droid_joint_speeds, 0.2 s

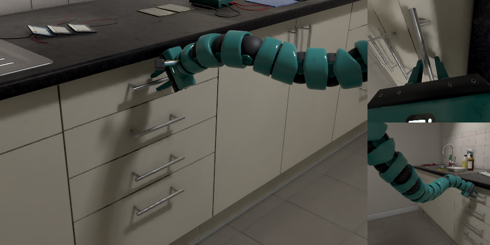R joints 33 14 -12 15 -43 -18 -59, 803 -511 33, 57 -59 -57, 40 -41 82, 30. Torso joints 615. Camera 740 794 507, -1 -91 -42, -100 0 1

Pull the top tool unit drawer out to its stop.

[0.00, 0.01, 0.01, -0.01, 0.00, 0.00, 0.02, 0.73, 0.000]
